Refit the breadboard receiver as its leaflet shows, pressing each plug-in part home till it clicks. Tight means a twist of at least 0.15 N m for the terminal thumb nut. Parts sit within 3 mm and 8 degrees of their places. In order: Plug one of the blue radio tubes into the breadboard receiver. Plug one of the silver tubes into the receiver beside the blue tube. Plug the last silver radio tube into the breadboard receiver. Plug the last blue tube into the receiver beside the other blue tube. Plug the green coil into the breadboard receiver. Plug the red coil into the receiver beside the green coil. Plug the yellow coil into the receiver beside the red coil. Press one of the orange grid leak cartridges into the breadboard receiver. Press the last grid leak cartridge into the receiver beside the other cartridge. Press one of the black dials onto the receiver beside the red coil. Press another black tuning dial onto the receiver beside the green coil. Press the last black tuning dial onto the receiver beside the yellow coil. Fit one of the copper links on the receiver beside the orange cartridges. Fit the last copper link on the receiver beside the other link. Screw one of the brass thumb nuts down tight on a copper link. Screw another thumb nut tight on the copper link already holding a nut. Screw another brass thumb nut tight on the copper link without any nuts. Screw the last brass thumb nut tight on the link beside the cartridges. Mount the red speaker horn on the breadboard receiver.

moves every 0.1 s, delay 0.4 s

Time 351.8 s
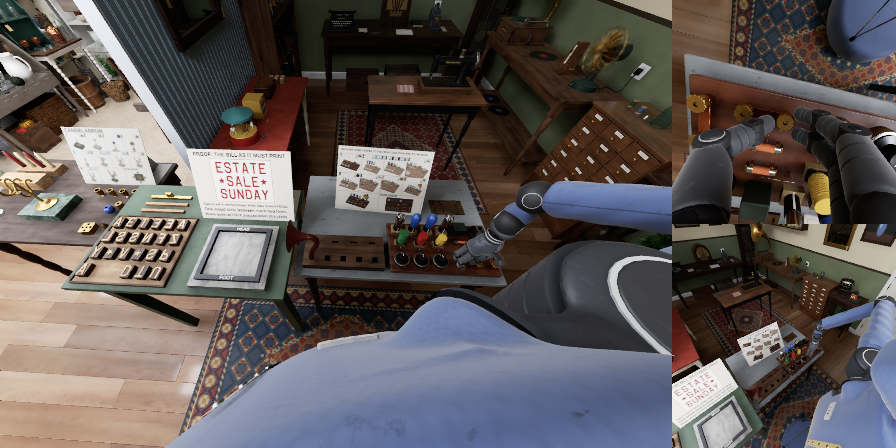C554 R631698352500600500402500479023t500476676i515522678m485522678e693552287 E480554

R498500499500451500500
R498500499500452500500e500500500
R499500499500451500500
R499500499500452500500
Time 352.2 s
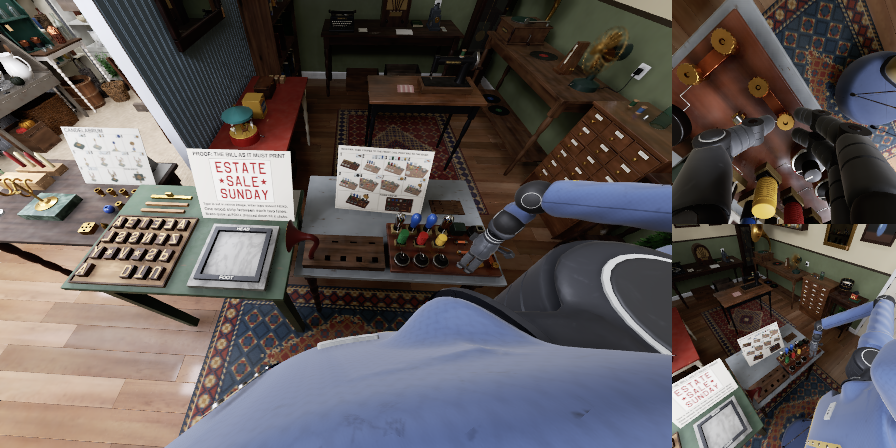C554 R631698352500600500441500419023t500476676i515522678m485522678e693550288 E480554

R498500498500451500500e500498500
R498500498500451500500
R499500498500456500500
R499500498500474500500
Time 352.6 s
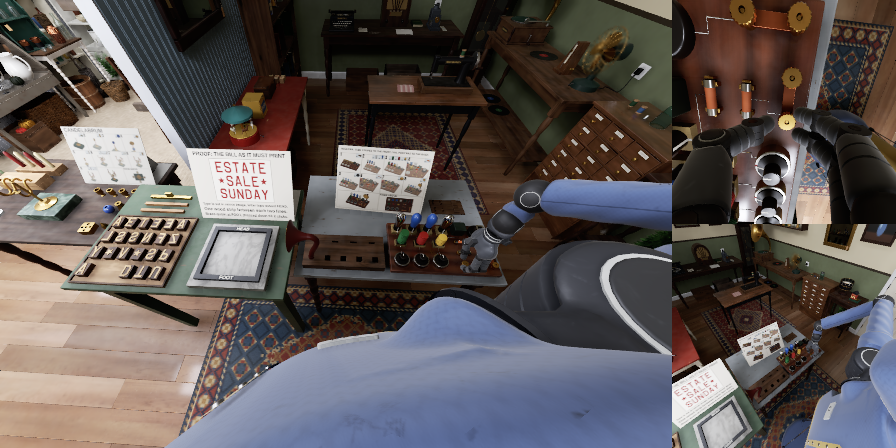C554 R631697353500600499509499400023t500476676i515522678m485522678e693550289 E480554

R499500499501491501500
R499500499
R499500498500500500500
hold
